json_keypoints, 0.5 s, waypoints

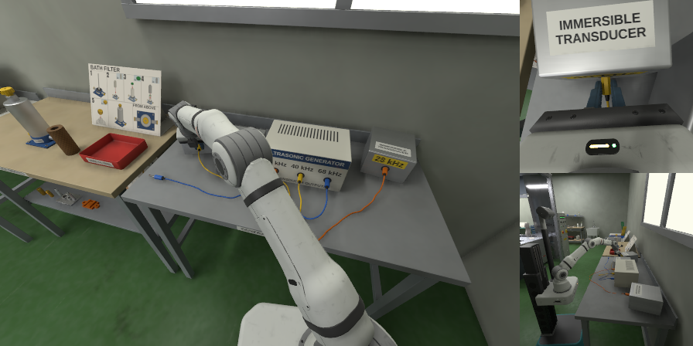R 686 493 57, 45 9 -89, 19 -98 0, 15. Base. Camera 7 159 576, 72 8 -69, 11 -99 0
{"arm": {"points": [632.0, 482.5, 163.3, 682.5, 510.8, 56.7, 689.3, 476.1, 56.6]}, "base": [0.0, 0.0, 0.000]}

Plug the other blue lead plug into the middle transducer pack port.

{"arm": {"points": [627.7, 481.4, 168.1, 676.0, 516.2, 61.2, 685.6, 468.8, 61.0]}, "base": [-0.2, 0.0, 0.000]}
